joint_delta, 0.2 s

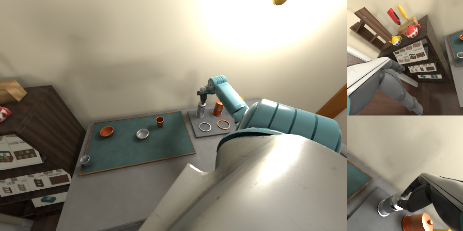R joints -1 45 33 75 32 -61 13, 353 -700 943, 0 0 -100, 71 -71 0, 2, tips 16 34 124, 16 58 125, 7 45 63. L joints 77 54 -62 111 57 -84 51, 516 257 1170, 0 0 -100, -100 0 0, 96, tips 15 12 123, 21 -106 124, 4 -106 125. Torso joints 427. Base. Head -52 45. Camera 84 -64 1486, 44 -55 -71, -79 -62 0

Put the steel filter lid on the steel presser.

R501497498495499506499498t502513496i502488495m500500500 E500500
